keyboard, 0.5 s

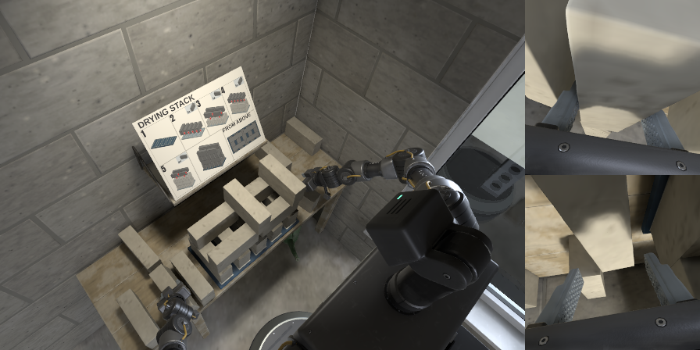R 236 1243 813, -50 77 39, -62 0 -79, 70. L -275 1300 343, -32 76 56, -72 19 -67, 60. Base. Camera 2068, 5 83 56, 100 -5 0

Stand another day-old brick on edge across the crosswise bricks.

L> d4 r53 w3 k1 j1 x10
